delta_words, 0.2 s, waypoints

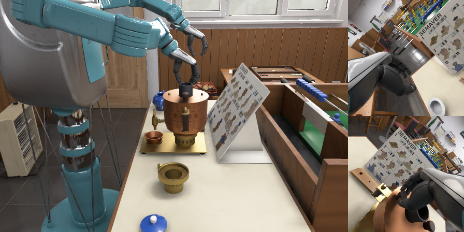R 41 293 997, -1 100 1, 100 1 9, 17, tips 15 31 123, 24 64 125, 7 63 124. L 114 245 1347, 8 100 0, -100 8 5, 28, tips 16 -25 124, 24 -68 125, 6 -68 126. Base. Camera 529, 0 40 92, 100 1 0

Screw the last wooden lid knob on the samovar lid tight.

R right 1 tipnear 1 cw 29 close 15t501506498i499497499m500498499 L right 0 close 1t500500501i500501500m500500500 B500500500
